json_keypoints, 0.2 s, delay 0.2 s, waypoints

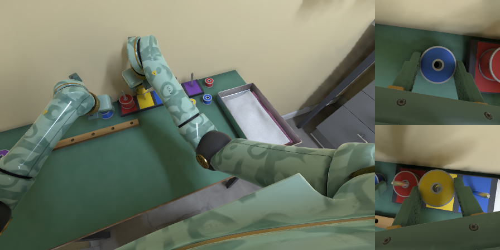R 623 -19 94, 47 17 -87, 33 -94 0, 48. L 615 138 27, 50 -5 -86, -10 -100 0, 49. Base. Head -20 57. Camera 145 -24 524, 51 -19 -84, -35 -94 0
{"right": {"points": [567.1, -39.3, 197.8, 612.1, 12.6, 93.7, 634.6, -51.2, 93.6]}, "left": {"points": [554.6, 143.7, 131.0, 611.2, 103.5, 27.3, 617.9, 172.0, 27.2]}, "base": [0.0, 0.0, 0.000], "head": [-0.353, 1.001]}

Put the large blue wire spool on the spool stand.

{"right": {"points": [566.7, -38.5, 185.7, 614.0, 8.0, 81.6, 632.7, -46.6, 81.7]}, "left": {"points": [555.4, 144.6, 131.0, 611.8, 108.1, 27.3, 618.1, 166.5, 26.8]}, "base": [-0.4, -0.3, 0.000], "head": [-0.354, 1.001]}
